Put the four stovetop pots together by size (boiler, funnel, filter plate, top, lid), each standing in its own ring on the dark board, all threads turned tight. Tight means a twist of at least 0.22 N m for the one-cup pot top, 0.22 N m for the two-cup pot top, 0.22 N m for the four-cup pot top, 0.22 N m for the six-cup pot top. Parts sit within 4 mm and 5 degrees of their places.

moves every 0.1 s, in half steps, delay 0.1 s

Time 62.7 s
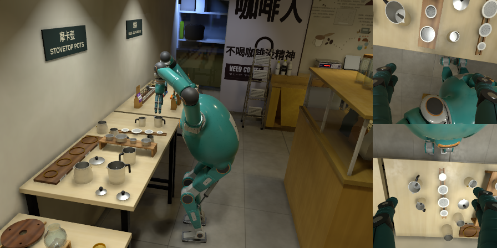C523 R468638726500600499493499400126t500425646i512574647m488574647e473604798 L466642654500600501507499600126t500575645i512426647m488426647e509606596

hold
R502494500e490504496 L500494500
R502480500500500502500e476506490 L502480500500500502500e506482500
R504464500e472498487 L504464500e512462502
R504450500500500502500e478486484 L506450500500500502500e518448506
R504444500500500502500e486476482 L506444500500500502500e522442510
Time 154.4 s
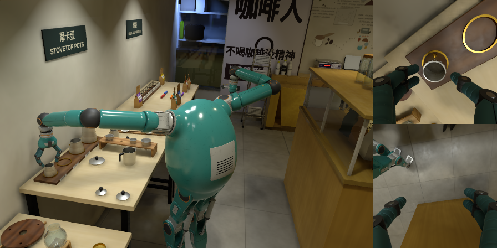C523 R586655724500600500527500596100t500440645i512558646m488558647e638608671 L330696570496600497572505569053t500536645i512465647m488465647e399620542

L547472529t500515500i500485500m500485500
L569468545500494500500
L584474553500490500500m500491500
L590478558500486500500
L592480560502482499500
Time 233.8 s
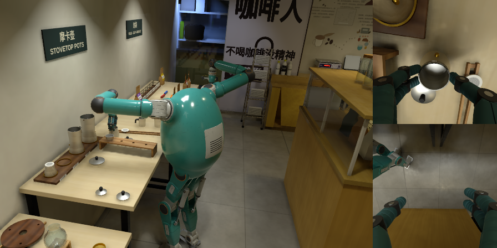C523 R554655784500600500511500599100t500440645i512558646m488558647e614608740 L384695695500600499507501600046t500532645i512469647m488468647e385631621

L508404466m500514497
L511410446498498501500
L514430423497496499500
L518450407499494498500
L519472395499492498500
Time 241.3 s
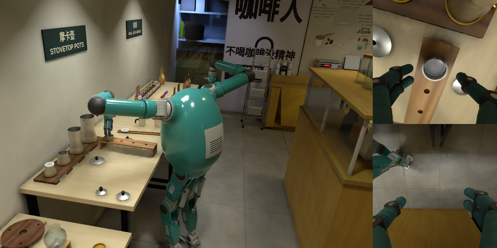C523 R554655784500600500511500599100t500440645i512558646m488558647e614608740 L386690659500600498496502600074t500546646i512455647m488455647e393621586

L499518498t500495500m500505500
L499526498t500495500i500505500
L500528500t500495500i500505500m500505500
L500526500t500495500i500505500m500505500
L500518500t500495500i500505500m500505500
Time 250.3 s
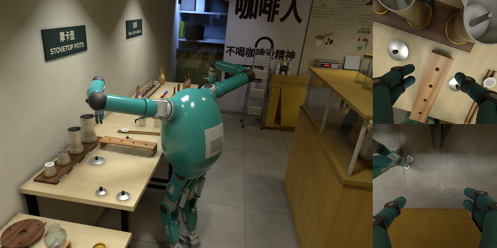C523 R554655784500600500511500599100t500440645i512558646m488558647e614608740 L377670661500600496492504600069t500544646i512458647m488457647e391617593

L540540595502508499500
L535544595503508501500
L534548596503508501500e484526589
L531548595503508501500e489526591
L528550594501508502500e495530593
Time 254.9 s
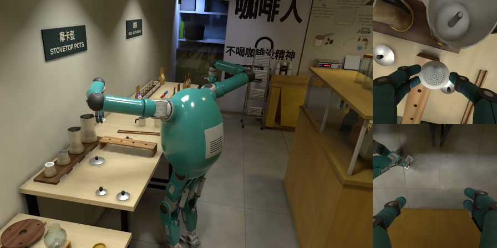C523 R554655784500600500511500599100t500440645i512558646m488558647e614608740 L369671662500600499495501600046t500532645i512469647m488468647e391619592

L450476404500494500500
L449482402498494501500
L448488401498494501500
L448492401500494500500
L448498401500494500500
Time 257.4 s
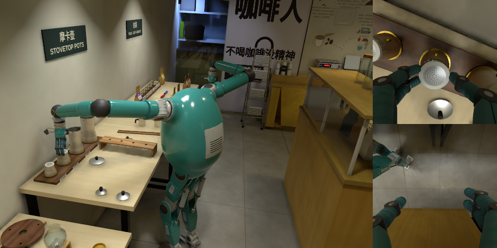C523 R554655784500600500511500599100t500440645i512558646m488558647e614608740 L335696600498600498484502599046t500532645i512469647m488468647e402619572

Lt500493499i500506499m500506499
Lt500498500i500502500m500502500
Lt500501500i500499500m500499500
Lt500502500i500498500m500498500
L500494500t500503500i500496500m500496500
L500488500t500504500i500495500m500495500
L500486500t500506500i500494500m500494500
L500486500
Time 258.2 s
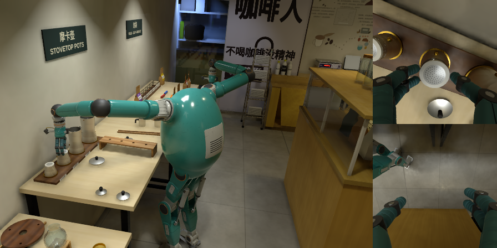C523 R554655784500600500511500599100t500440645i512558646m488558647e614608740 L335694601498600498484502599055t500537646i512464647m488464647e402619572

L500490500
hold
hold
L501472502t500504500i500496500m500496500
L502442503t500510500i500490500m500490500
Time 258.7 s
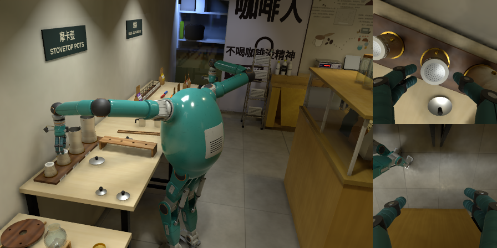C523 R554655784500600500511500599100t500440645i512558646m488558647e614608740 L335692600499600497484502599062t500541646i512461647m488461647e403618571

L506414506500498500500t500509500
L512402514
L521400529
L533410541500502500500
L548436560
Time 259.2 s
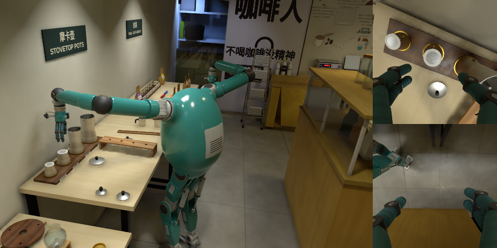C523 R554655784500600500511500599100t500440645i512558646m488558647e614608740 L338668605498600498484502599081t500550646i512452647m488451647e405612570

L558464575499504498500
L563492584499506498500
L565510587502508499500
L568518588502508499500
L567520586501508497500
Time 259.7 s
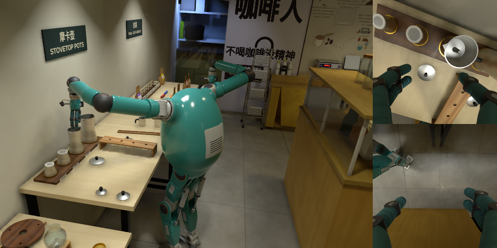C523 R554655784500600500511500599100t500440645i512558646m488558647e614608740 L355663626498600498489502599081t500550646i512451647m488451647e404612572

L567518586502508499500e478504526
L567518586502508499500e477504532
L567516586502508499500
L564520585501508497500
L564516585502508499500
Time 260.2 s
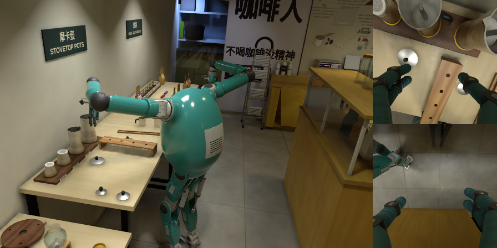C523 R554655784501600500511500599100t500440645i512558646m488558647e614608740 L373668650499600498496502600081t500550646i512451647m488451647e397614581

L564518585502508499500
L567518586500508500500
L567518586500508500500e469512580
L565518587502508499500
L564518585502508499500
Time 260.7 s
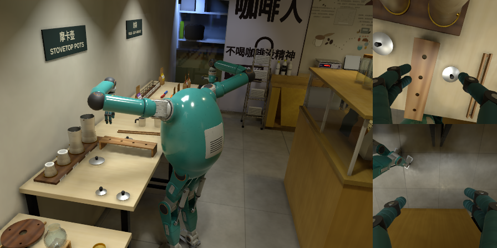C523 R554655784501600500511500599100t500440645i512558646m488558647e614608740 L391673673499600498504502600081t500550646i512451647m488451647e388619602

L566518584502508499500
L566516584502508499500
L565518587500508500500
L565518587500508500500e504510604
L564518585502508499500
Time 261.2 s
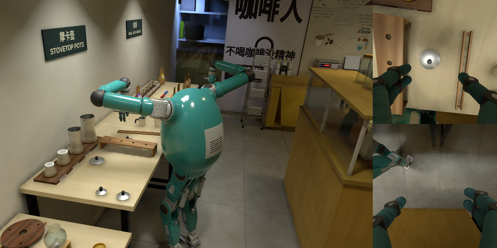C523 R554655784500600500511500599100t500440645i512558646m488558647e614608740 L409678696499600498511502599081t500550646i512451647m488451647e386623629

L564516585502508499500
L566518584502508499500
L567518586503508501500
L565518587502508499500
L565516587502508499500
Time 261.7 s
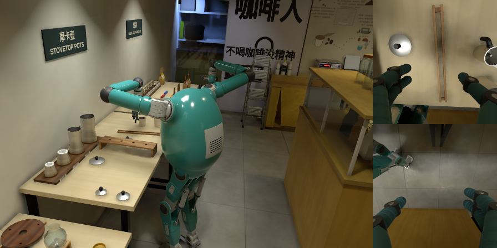C523 R554655784500600500511500599100t500440645i512558646m488558647e614608740 L429683722500600499519501598081t500550646i512451647m488451647e394627656

L564518585502508499500
L567518586501508502500
L567518586501506502500
L564518585503506501500
L562524582
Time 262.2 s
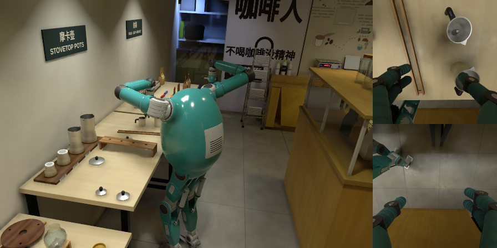C523 R554655784500600500511500599100t500440645i512558646m488558647e614608740 L445687743500600499525501597081t500550646i512451647m488451647e412630679

L556526574502502499500
L537524548
L518520524
L505512509
hold
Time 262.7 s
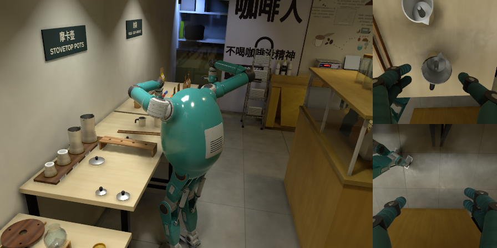C523 R554655784500600500511500599100t500440645i512558646m488558647e614608740 L455694756500600499527501596081t500550646i512451647m488451647e424633689

hold
hold
L502510499500498500500t500495500i500503500m500503500
L503522498499494498500t500494500i500504500m500504500
L503532498501494497500
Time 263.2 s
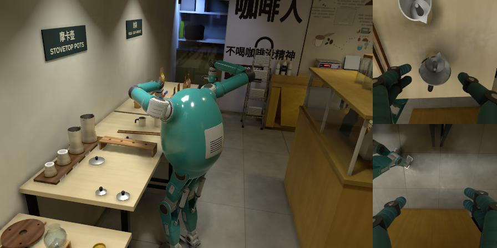C523 R554655784500600500511500599100t500440645i512558646m488558647e614608740 L456697756501600499524500597075t500546646i512454647m488453647e424634689

L502534499502494499500i500504500m500504500
L502530499i500504500m500504500
L500522500i500505500m500504500
L501512502t500496500i500505500m500504500
Li500505500m500505500
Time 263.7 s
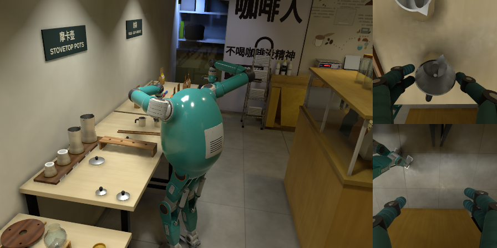C523 R554655784500600500511500599100t500440645i512558646m488558647e614608740 L456703756501600500522500598068t500544646i512459647m488458647e424638688

Lt500496500i500505500m500505500
Lt500495500i500505500m500505500
Li500505500m500505500
Lt500500499i500500499m500505500
Lt500495499i500504499m500503499
Lt500485497i500511498m500510498
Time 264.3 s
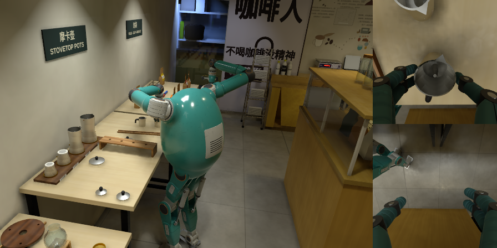C523 R554655784500600500511500599100t500440645i512558646m488558647e614608740 L456703756501600500522500598060t500541646i512463647m488463647e424638688

L499498498t500475495i500517497m500516497
L498484497t500474494i500519496m500519496
L493470492t500474494i500521496m500520496
L474456471499498498500
L455450445499494498500
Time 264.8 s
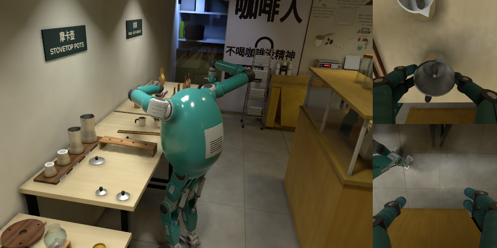C523 R554655784500600500511500599100t500440645i512558646m488558647e614608740 L455699755501600500522499598057t500538645i512464646m488464647e420635686

L441452428500486500500
L437454421500478500500
L437456421497470499500
L437456421497464499500
L437456421500458500500
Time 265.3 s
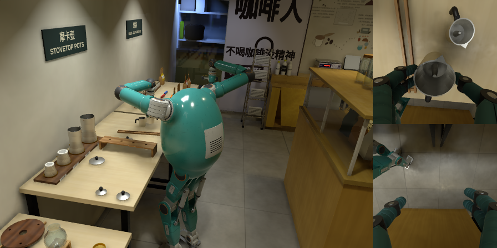C523 R554655784500600500511500599100t500440645i512558646m488558647e614608740 L439686735502600500503500600056t500538645i512464646m488464647e401628667

L437456421500456500500
L437458421497456499500
L437458421497458499500
L437458421500458500500
L436460419500456500500
